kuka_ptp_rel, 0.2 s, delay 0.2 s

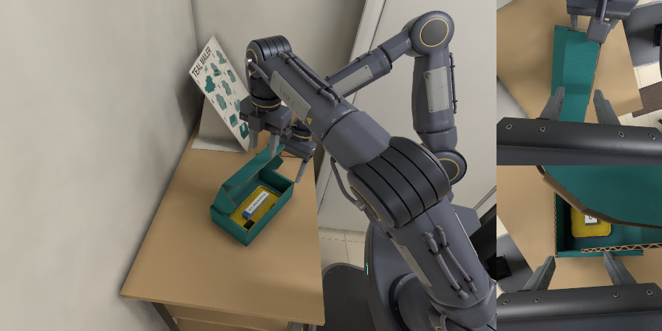R joints 2 24 11 106 -5 43 -63, 462 -114 82, 12 37 -92, 96 -29 0, 75. L joints -23 45 25 52 -33 99 -65, 514 -12 255, 1 0 -100, -96 29 -1, 45. Torso joints 420. Base. Camera 387 474 680, 23 -68 -70, -95 -33 0

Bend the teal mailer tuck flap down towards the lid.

R: PTP_REL {A1 -0.62, A2 0.17, A3 -0.75, A4 -1.47, A5 -0.54, A6 0.83, A7 1.57}
R: GRIP(74.8)
L: PTP_REL {A1 0.74, A2 -0.13, A3 0.31, A4 1.01, A5 -0.39, A6 -2.30, A7 -1.32}
L: GRIP(41.7)
